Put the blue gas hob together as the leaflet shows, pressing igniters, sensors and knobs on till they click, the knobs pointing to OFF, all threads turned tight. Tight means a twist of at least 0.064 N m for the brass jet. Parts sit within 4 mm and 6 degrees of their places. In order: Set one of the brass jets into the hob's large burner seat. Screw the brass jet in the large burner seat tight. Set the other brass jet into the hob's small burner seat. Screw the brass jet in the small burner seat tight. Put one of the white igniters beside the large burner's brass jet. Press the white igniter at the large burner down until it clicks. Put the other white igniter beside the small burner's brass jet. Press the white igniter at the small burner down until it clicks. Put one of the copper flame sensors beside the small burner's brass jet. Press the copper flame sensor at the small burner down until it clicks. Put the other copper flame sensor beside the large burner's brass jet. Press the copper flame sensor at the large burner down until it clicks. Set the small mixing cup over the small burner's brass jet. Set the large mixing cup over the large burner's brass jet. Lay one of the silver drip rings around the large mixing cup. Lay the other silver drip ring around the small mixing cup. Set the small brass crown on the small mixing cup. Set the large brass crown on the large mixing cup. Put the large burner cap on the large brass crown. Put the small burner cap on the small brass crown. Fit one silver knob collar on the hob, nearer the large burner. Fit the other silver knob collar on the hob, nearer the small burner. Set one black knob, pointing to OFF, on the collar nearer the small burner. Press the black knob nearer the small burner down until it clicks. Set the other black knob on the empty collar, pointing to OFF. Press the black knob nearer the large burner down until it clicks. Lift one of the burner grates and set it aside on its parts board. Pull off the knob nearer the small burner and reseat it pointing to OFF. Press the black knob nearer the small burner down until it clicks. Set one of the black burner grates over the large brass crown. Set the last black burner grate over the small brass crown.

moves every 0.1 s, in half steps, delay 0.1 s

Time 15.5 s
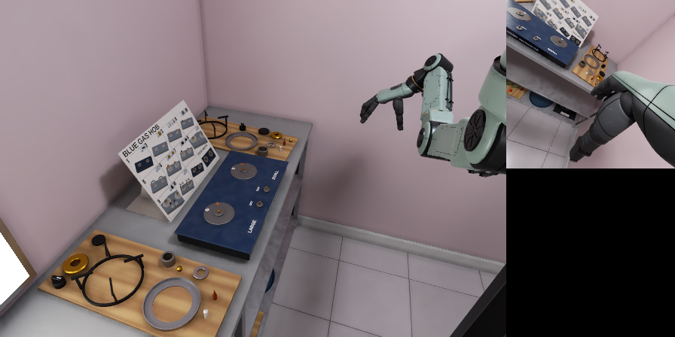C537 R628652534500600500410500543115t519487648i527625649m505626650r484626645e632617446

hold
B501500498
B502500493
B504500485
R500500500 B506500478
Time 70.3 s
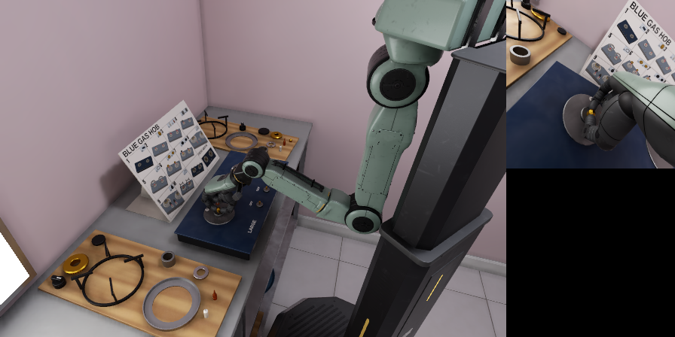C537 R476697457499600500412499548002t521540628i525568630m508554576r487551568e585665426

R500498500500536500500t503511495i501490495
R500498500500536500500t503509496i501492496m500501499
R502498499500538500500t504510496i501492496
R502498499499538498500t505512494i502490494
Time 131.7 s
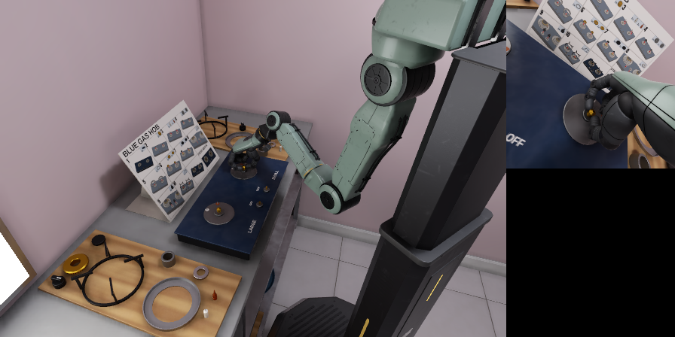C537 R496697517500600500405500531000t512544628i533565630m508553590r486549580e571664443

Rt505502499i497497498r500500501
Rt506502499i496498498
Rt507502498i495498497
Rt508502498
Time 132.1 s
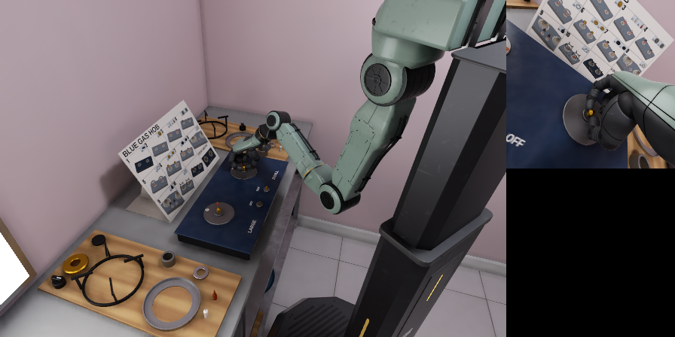C537 R496697517500600500405500531000t514542629i531567631m508553591r486549581e571664443

Rt509503498i496497498
Rt507504498i497497498
Rt506504498r500500501
Rt504504498m500500501
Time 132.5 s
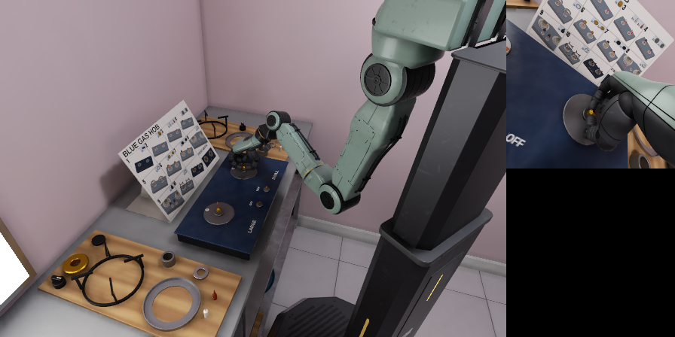C537 R496697517500600500405500531001t521540629i525569630m508553591r486549581e571664443

Rt503500499i500500499
Rt502497499i499504500
Rt502496500i499506501
hold
Ri500502500
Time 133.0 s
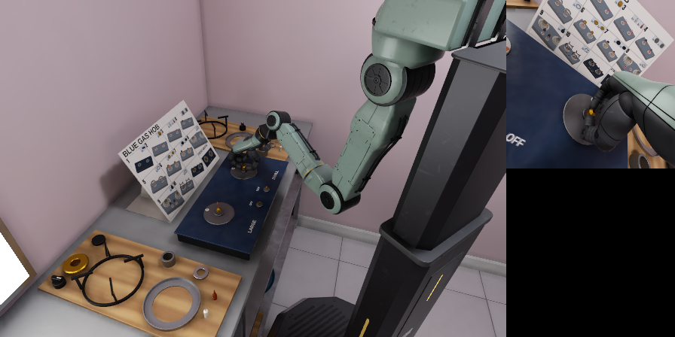C537 R496697517500600500405500531008t523537628i524574631m508553592r486549582e571664443

Rt499499500
hold
Rt500500501i500501500
Rt499500500i499502500m500500498r500499499
Ri499502500r500499498
Rt500501500i500499500
Rt500504500i501495500
Rt500505500
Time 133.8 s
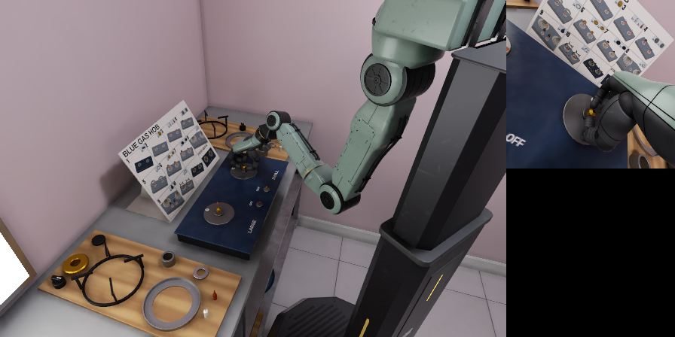C537 R496697517500600500405500531008t522537629i524574631m508553590r486548580e571664443

Ri501495500
Rt500498500i500495500
Ri499500500
Rt501504498i501495497m500500498r500500499
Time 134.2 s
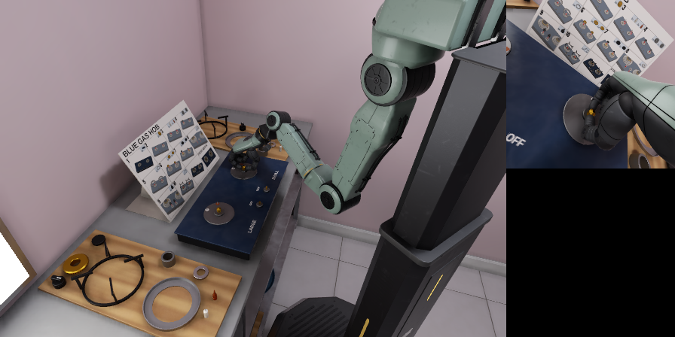C537 R496697517500600500405500531005t522538629i524570631m508553590r486548580e571664443

Rt501511495i502489494m500499496r500500496
Rt501509496i502491495
R502498499500514500500t501508497m500500496r500500496
R502494499500530500500t501509497i502491496m500500496r500500497
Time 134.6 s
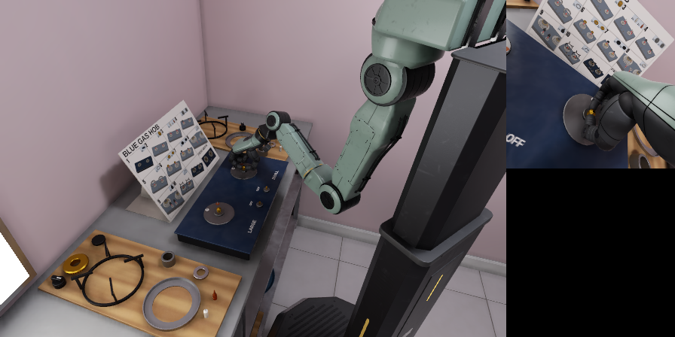C537 R496697517500600499406500535001t522540628i525568630m508552585r486549576e571664442

R502494499502536499500t501510496m500500496r500500497
R502496499502536499500t502512495i502488494m500500496r500501497
R502496499500536500500t503514493i502486492m500500496r500501497
R503496501500538500500t504515492i502484491m500500496r500501497
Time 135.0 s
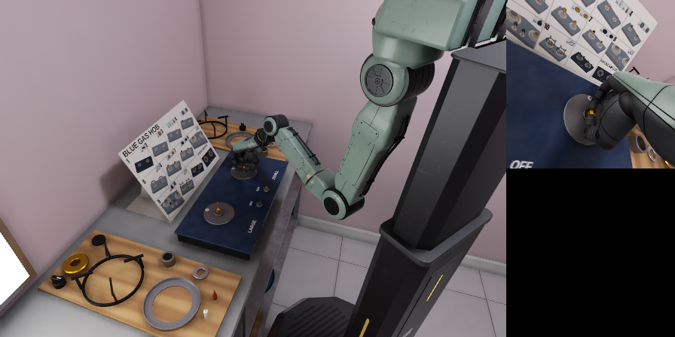C537 R496697516500600499420500559001t521541628i525568630m508552580r486549572e573665437

R503496501500538500500t504517491i503483490m500500497r500501497
R504496500500538500500t504517491i503483489m500501497r500501497
R504496500502536499500r500501498
R504496500502536499500m500501499r500501498
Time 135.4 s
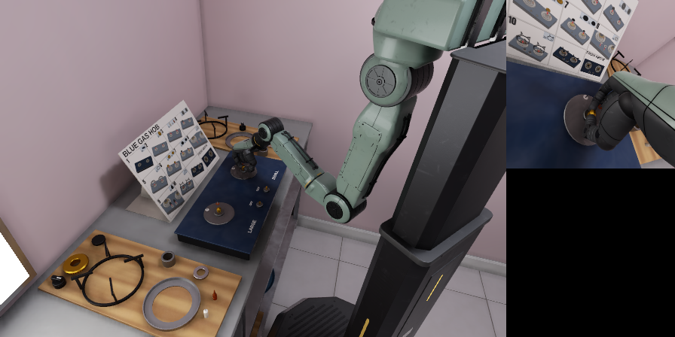C537 R496697516500600500440500580000t521541628i525568630m508553576r486551568e574665435

R504496500500538500500
R504496498500538500500
R504496498500538500500
R504496498500538500500
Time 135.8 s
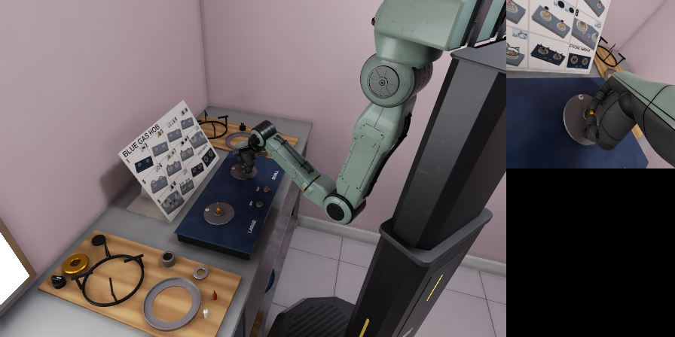C537 R496697516499600500465500594001t520541628i525568630m508554576r486551567e573665434

R504496498499538498500
R504496498499538498500
R504496498499538498500
R504496498499536498500
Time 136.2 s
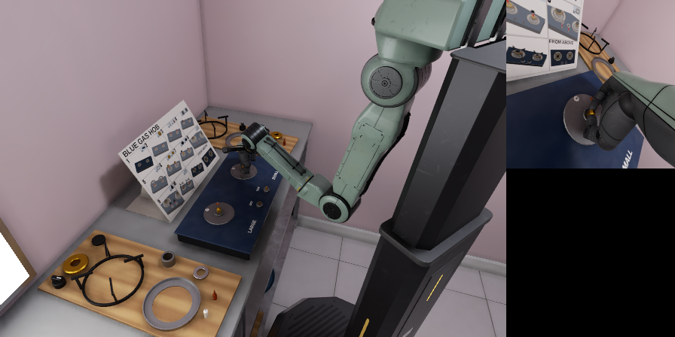C537 R496697516500600500490500599001t519541628i524568630m508554576r486551567e570665435

R504496498500524500500
R504496498500510500500t509518491
hold
hold
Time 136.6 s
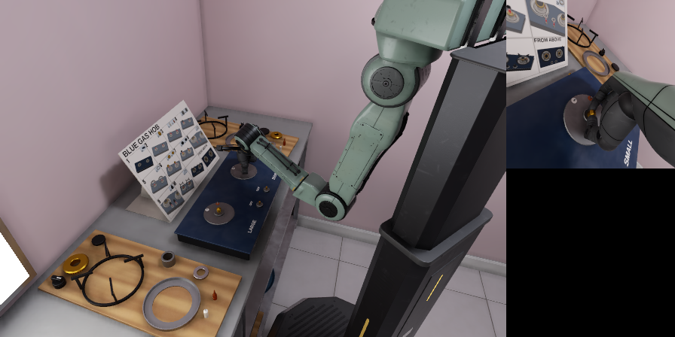C537 R496697516499600500504500600001t518541628i525568630m508554576r486551567e567664437

R502498499500500500500
hold
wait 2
R500500500500500500500
hold
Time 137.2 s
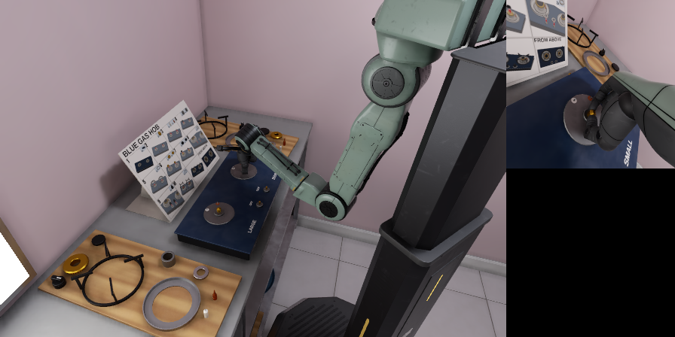C537 R496697516499600500503500600001t518541628i525568630m508554576r486551567e567664437

Rt509518491i503484491
hold
Rt508515493i502487493
R499498498500502500500t503506498i500494497
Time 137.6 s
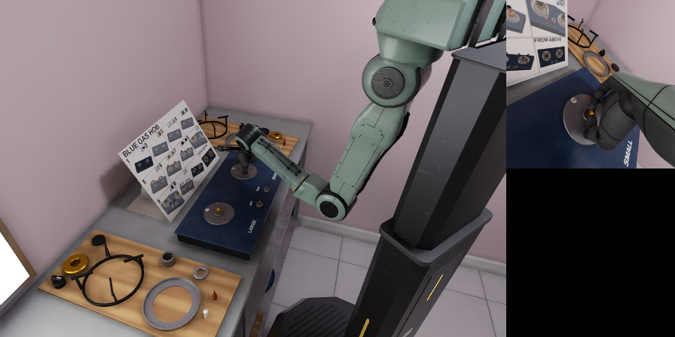C537 R497697516499600500503500600001t519541628i526568630m508554576r486551567e567664437

R502496499499504498500t499500500i499500500
R504496498t499499500
Ri500500499
Rt501499499i500500499
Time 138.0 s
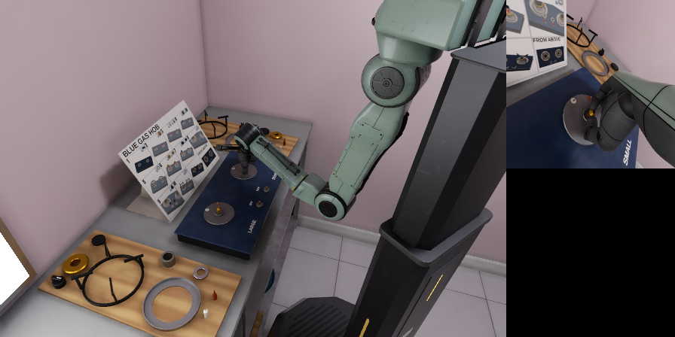C537 R497696516500600500504500600004t517539628i524570631m508554576r486551567e567664437

R501498497t501497499i500502499
R499486498t502493500i499507499m500499503r500499503
R500474500t503495501i499508499m500500507r500498507
R500472500t503498501m500500507r500497508
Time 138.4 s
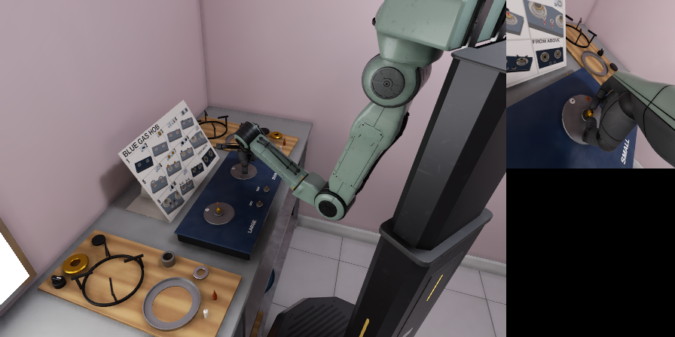C537 R497694516500600500505500600010t519535628i524574630m508553578r486551569e566664437

R500476500t502501501i499502501m500500507r500498508
R500486500i500500501m500500506r500499506
Rt501501500m500499505
Ri500499500
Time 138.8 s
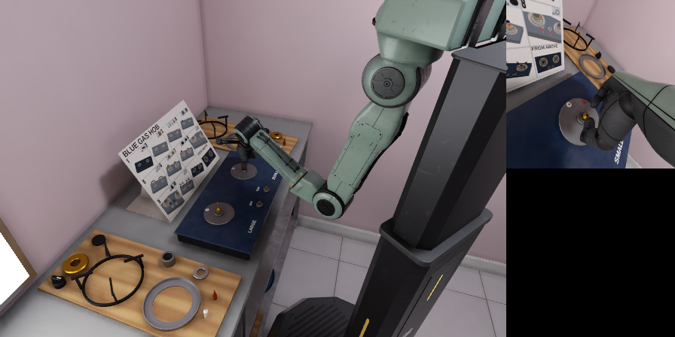C537 R497690516500600500505500600012t521534629i523578631m508553587r486548578e565664438

Rm500500502
hold
Rt501497504i499504506
Rt501486515i497517516
Rt500470520i496535518r500500501
Rt499463515i498540510
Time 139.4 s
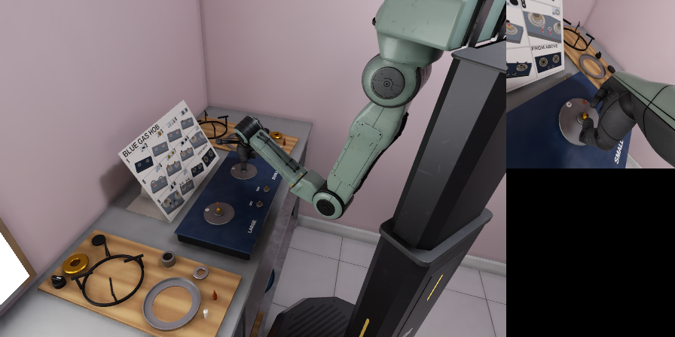C537 R497690516500600500505500600025t523527639i521589643m508553589r486548579e565664438

Rt498466504i500525502
Rt497481499i501512499
Rt498491498i500504499
hold
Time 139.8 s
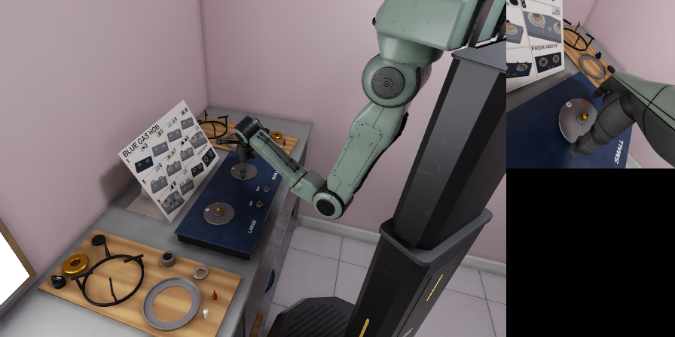C537 R497690516500600500505500600079t521490648i520622649m508553589r486548580e565664438

hold
R499476494t500507501i500491501
R497454486500498500500t500511501i500488501
R494462472500486500500t500513501i500486501
